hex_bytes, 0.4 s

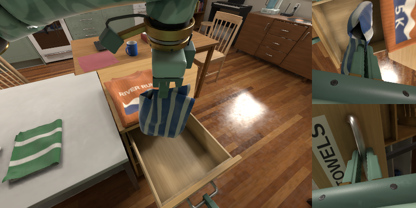R 188 583 71, -41 35 84, 17 94 -31, 12. L 17 192 227, -1 99 16, -1 -16 99, 3. Base. Head 0 46. Camera 1217, 0 72 70, 100 0 0

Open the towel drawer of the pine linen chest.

80383A78F800800800F1D800800800800800800FFF800800800800800
